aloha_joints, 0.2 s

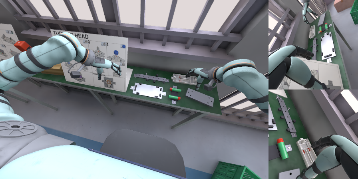R joints 42 59 -34 117 76 -80 49, 494 -195 877, -2 0 -100, 87 49 -1, 73, tips 13 -4 105, 20 81 105, 5 82 105. L joints 31 77 -19 131 107 -73 14, 396 218 942, 0 0 -100, -51 86 0, 81, tips 13 10 103, 20 -89 104, 5 -90 105. Torso joints 219. Base. Head 14 52. Camera 144 18 1324, 47 15 -87, 24 -97 -4
[0.547, 1.352, -0.326, 2.288, 1.875, -1.273, 0.253, 1.00, 0.013, 0.010, 0.103, 0.020, -0.089, 0.104, 0.005, -0.090, 0.105, 0.733, 1.032, -0.596, 2.048, 1.334, -1.398, 0.860, 0.90, 0.013, -0.004, 0.105, 0.020, 0.081, 0.105, 0.005, 0.082, 0.105, 0.219, 0.000, 0.000, 0.000, 0.245, 0.908]

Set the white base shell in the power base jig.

[0.544, 1.352, -0.326, 2.289, 1.874, -1.272, 0.251, 1.00, 0.013, 0.010, 0.103, 0.020, -0.089, 0.104, 0.005, -0.090, 0.105, 0.769, 0.895, -0.650, 1.916, 1.128, -1.461, 1.080, 0.82, 0.013, 0.003, 0.106, 0.020, 0.076, 0.105, 0.005, 0.078, 0.105, 0.219, 0.000, 0.000, 0.000, 0.244, 0.908]
